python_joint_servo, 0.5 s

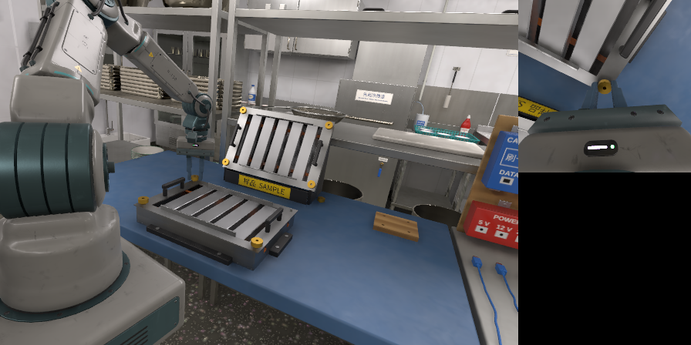R joints -61 50 -48 99 46 52 129, 531 249 888, 0 0 -100, -70 72 0, 23. Torso joints 529. Base. Camera -78 -400 1221, 79 53 -32, 58 -81 11
arm.servo_j([-1.062, 0.877, -0.838, 1.725, 0.804, 0.915, 2.251])
arm.gripper.move(0.023)
torso.move(0.529)
base.move(0.000, 0.000, 0.000)

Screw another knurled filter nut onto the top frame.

arm.servo_j([-1.135, 0.951, -0.963, 1.725, 0.916, 0.986, 2.883])
arm.gripper.move(0.000)
base.move(0.000, 0.000, 0.001)
